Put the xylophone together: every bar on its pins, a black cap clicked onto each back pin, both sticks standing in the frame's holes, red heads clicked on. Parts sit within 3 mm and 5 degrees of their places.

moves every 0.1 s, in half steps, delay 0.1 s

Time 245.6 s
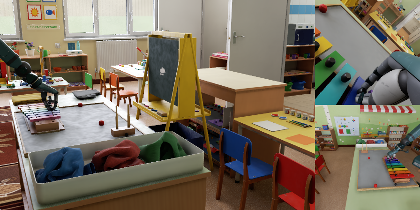C514 R365609674502600500590498543002t515535625i516560626m507545563e279497633

R490502518
R488502519
hold
hold
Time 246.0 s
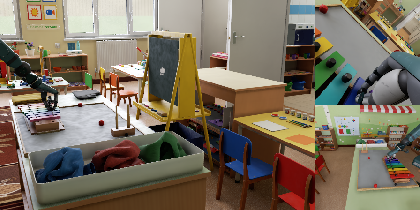C514 R365609674502600501590498543002t515535625i515560626m507545563e279497633

hold
R490502515t500505498i501494498
R490504515t500501500i500499500
Rt500498500i500502500
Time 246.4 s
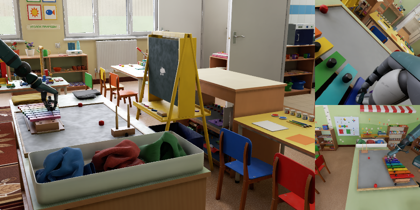C514 R365610674502600501590498543003t514535624i515561626m507545563e279497633

R490500515t501496500i500503500
R490486515t501491500i500507499m500500502
R493474516t501493500m500499505
R493472516i500503500m500499504
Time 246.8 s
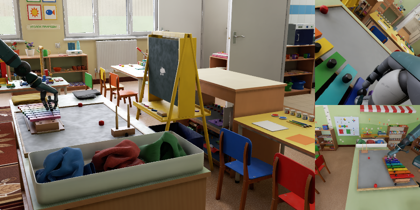C514 R365607675502600501590498543013t515528625i515567625m507544565e278496633

R492478514m500499507
Ri500499500m500500503
Rm500500502
Rm499500502
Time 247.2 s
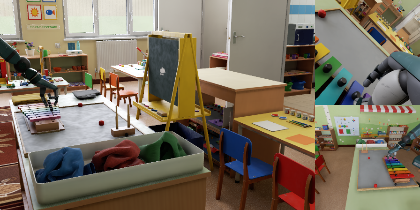C514 R365604674502600501590498543014t515527624i515567626m506543571e276495632

Ri500499500
R491500519t500504500i500496500m500500504
R483498542500496500500t500504499i500496499m500500502
R474496571503492501500t500503500i500497500m500501502
R465494595504490502500t500503499i500496499m500501500
R460492607505488504500t500501500i500499500m500500501
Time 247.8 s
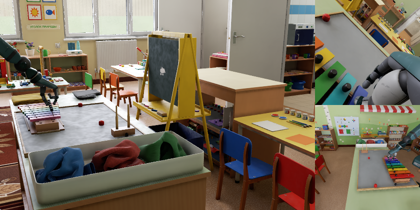C514 R363603682501600502589498546008t515530624i516564625m506543574e276496634

R456492614505488504500t500502499i500497499m500500499
R455490617505488501500t500498500i500501500m500500501
R454492615506488503500t500502500i500498500m500500499
R454492615505488504500t501506499i501494499m500500497
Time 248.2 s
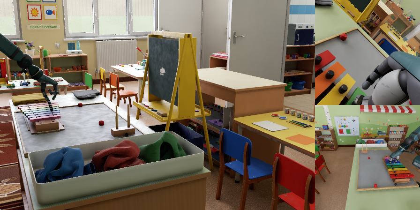C514 R357601701498600506584499554007t515531624i516562625m506544574e277497639

R452494616505488504500t501507498i501493498
R451498614505490504500t499497501i499503501m500500502
R451512610505492504500t499495502m500500502
R456530602505492504500m500500502
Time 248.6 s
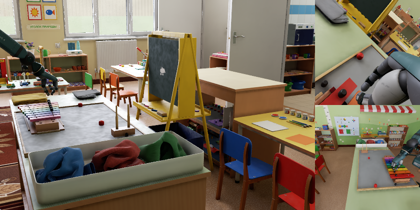C514 R350600721493599509579500561002t516534623i516559625m506543573e280500647

R464558577m500500501
R473576546
R479572524
R483554515
